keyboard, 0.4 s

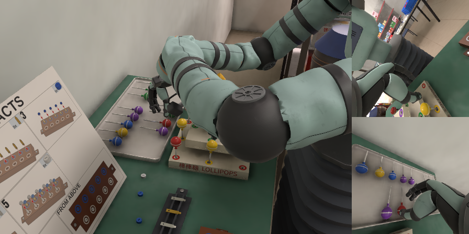R -29 539 874, 10 99 -14, -58 17 79, 32, tips 12 17 104, 20 62 106, 6 61 106. L 115 467 659, 4 98 19, -99 1 15, 31, tips 12 -17 105, 20 -61 106, 5 -61 105. Base. Camera 1398, 1 54 84, 100 -2 0

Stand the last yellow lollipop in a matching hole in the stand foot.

R> a18 r6 s8 q17 L> d14 r8 s18 thumb 1 0 0 middle 0 -1 0
